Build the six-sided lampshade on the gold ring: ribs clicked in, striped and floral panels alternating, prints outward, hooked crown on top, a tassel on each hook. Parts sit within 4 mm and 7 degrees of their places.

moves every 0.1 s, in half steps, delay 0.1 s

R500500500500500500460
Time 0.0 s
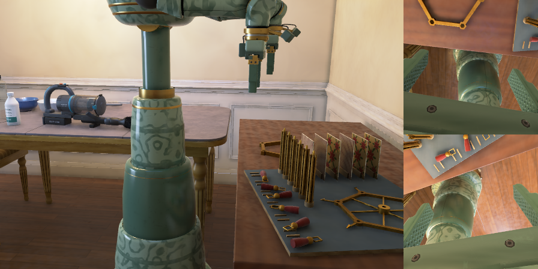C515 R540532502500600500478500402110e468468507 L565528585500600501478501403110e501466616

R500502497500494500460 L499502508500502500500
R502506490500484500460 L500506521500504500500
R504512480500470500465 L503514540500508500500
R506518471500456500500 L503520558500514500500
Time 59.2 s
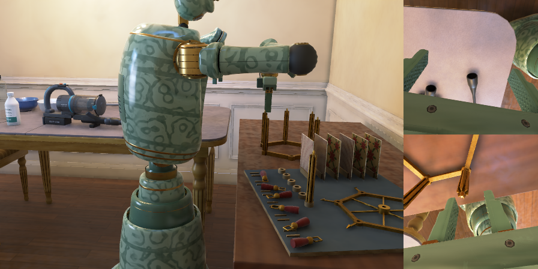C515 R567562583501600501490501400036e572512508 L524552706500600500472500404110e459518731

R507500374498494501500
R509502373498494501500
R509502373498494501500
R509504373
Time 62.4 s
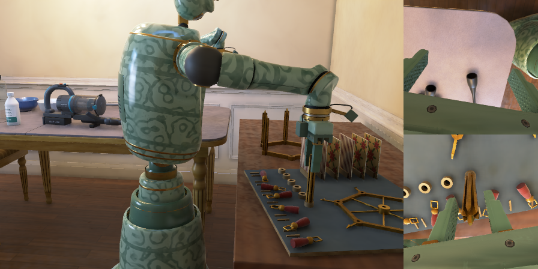C515 R575580473500600500508500400025e505514458 L524552705500600500472500404110e459518731

R500500500500500500500
R500500500
R500490500
R498472501e494504500
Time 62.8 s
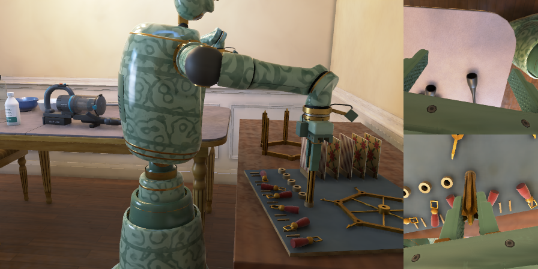C515 R575579473500600500508500400017e505514458 L524552705500600500472500404110e459518731

R497460521500502500500e497504500
R498460555500504500500
R499472591500506500500
R499488615501506502500
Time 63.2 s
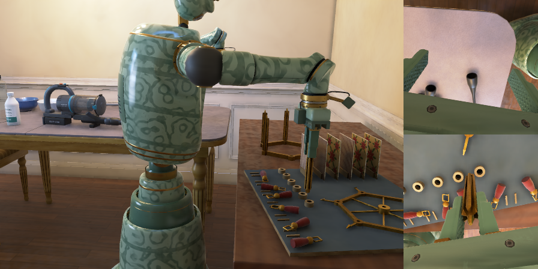C515 R575572484500600500505500400017e507514458 L524552705500600500472501404110e459518731

R497498625501506502500
R495500629500506500500
R497500630502506499500
R497500630503506500500
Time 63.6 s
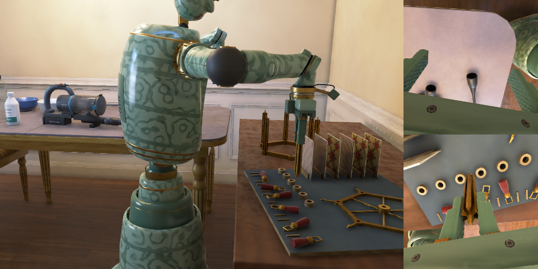C515 R574571511500600499501499400017e522515461 L524552705500600500472500404110e459518731

R499500630503506500500e602510541
R499500630501506502500e610508556
R508498628502506499500e613504572
R521500628503506500500
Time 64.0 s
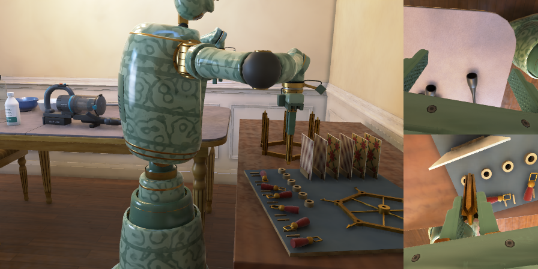C515 R574571538500600499496499400017e545517473 L524552705500600500472500404110e459518731

R535498623503506500500
R544498621502506499500
R546500617502506499500
R545504607502506499500
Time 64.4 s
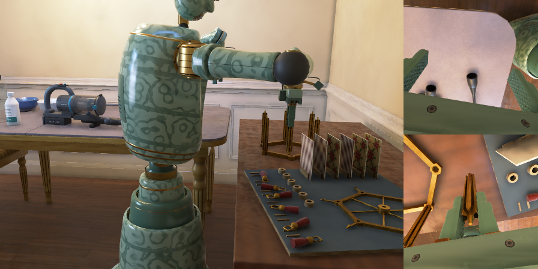C515 R583571564500600500492500400017e565517494 L524552705500600500472501404110e459518731

R534512582502506499500
R522522550
R511522522
hold
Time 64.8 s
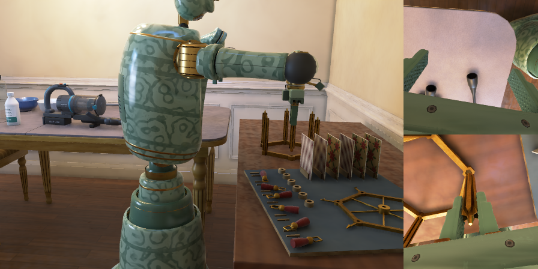C515 R588575576500600500489500401017e571519506 L524552705500600500472500404110e459518731

hold
hold
R500508500
R500516500
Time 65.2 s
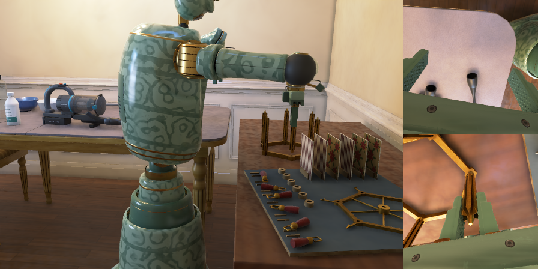C515 R588576577500600500489500401017e571519506 L524552705500600500472500404110e459518731

R500520500498500501500
R499518498
R499516498
R500516500
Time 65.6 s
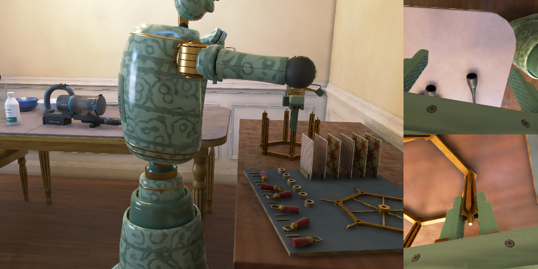C515 R588580576500600500489499401017e571521506 L524552705500600500472500404110e459518731

R500516500
R499516498
R500520500500500500500
R500524500
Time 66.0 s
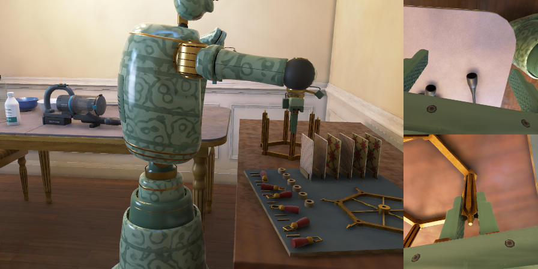C515 R588581577500600500489500401017e571522507 L523552705501600500472500404110e459518731

R499526498
R499524498
R499516498
R499508498
R500502500
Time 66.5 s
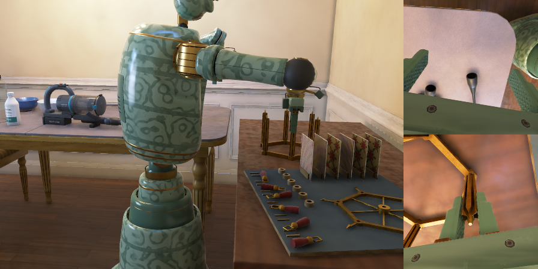C515 R588581577500600500489500401017e571522506 L523552705500600500472500404110e459518731

R500496500
hold
hold
hold
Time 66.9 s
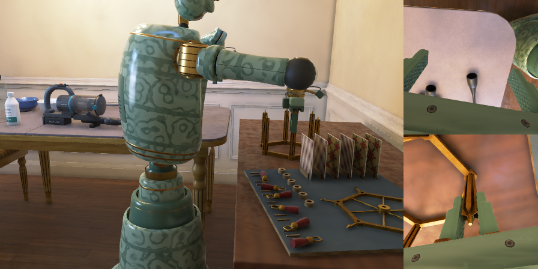C515 R588581577500600500489500401017e571522506 L524552705500600500472500404110e459518731

R499498498500500500510
R499498498500500500507
hold
hold
R500490500
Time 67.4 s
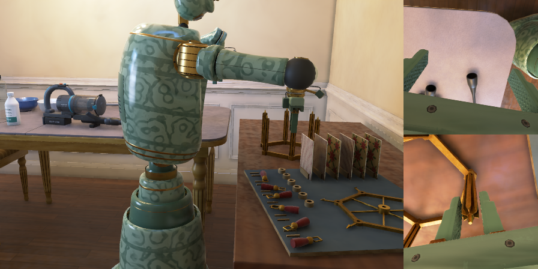C515 R588581576500600500489500401024e571522506 L524552705500600500472500404110e459518731

R500472500
R500446500
R500418500
R514418488500512500500
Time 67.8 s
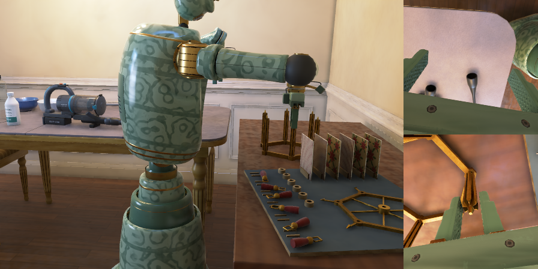C515 R588573576500600500489500401024e571515506 L524552705500600500472500404110e459518731

R533446468500532500500
R555476450500550500500
R565494438500562500500
R570502434500568500500e488504474
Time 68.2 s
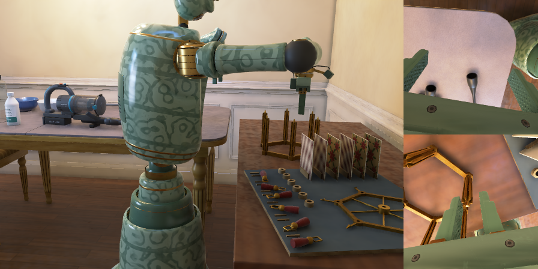C515 R597562569500600500463500407024e569509501 L524552705500600500472500404110e459518731

R571504433500568500500
R571504433499568498500
R573502434499568498500
R573504434499568498500
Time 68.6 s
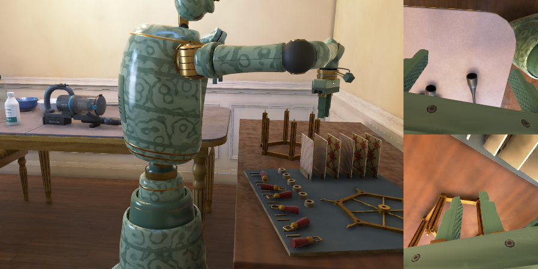C515 R612563555499600500422500438024e567509498 L524552705500600500472500404110e459518731

R571506433499568498500
R562506441499562498500
R548508455499552498500
R533516471500536497500
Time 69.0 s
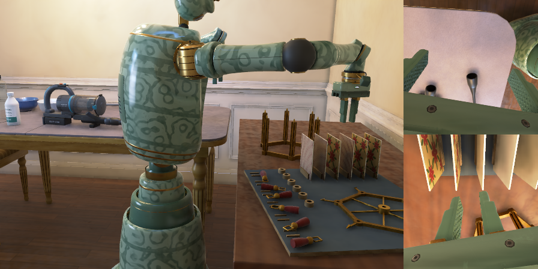C515 R627565541499600500402499481024e568509500 L524552705500600500472500404110e459518731

R520526483500516497500
R511526491
R505512496
R500502500500500500500
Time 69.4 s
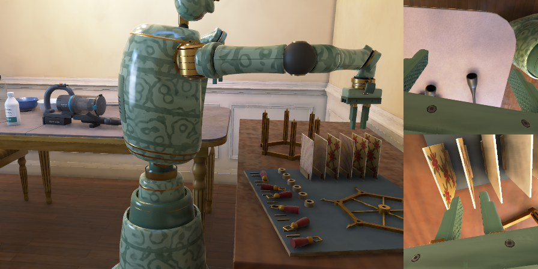C515 R631569538500600500400500492024e569512501 L524552705500600500472500404110e459518731

hold
hold
R499514498
R499530498
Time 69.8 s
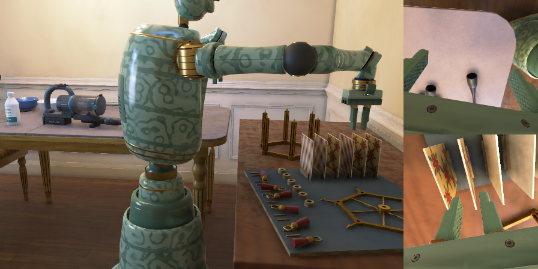C515 R631570538500600500400500492024e569512501 L524552705500600500472500404110e459518731

R500544500
R500552500
R498546501
R498534501
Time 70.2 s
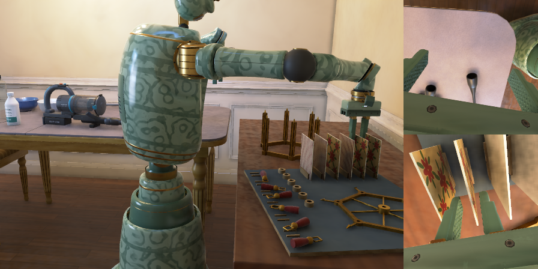C515 R631581538500600500400500492024e569517501 L524552705500600500472500404110e459518731

R499516498
hold
R500498500
hold
R500500500500500500476
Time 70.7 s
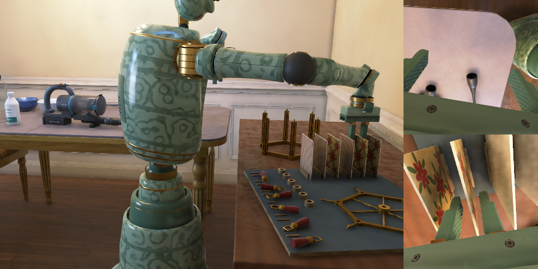C515 R631583538500600500400500492024e569518501 L524552705500600500472500404110e459518731

hold
hold
hold
R497494500
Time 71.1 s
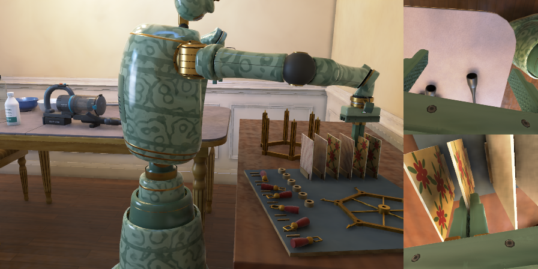C515 R631583538500600500400500492001e569518501 L524552705500600500472500404110e459518731

R499480498
R499458498
R497428500
R499404498
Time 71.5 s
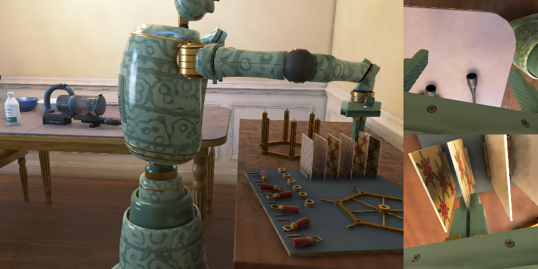C515 R631574538500600500400500492001e569514500 L524552705500600500472500404110e459518731

R500388500
R498380501
R495380507500498500500
R488392513500490500500
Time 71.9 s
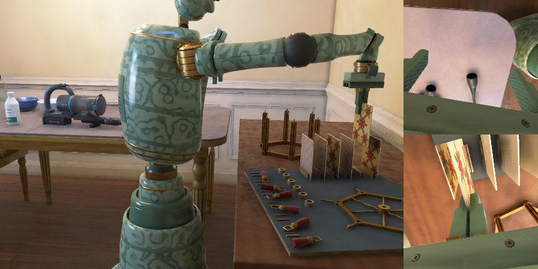C515 R630549538500600501400500492001e568503502 L524552705500600500472500404110e459518731

R477432525498468501500
R469472538498446501500
R463494546500434500500
R458500550500432500500
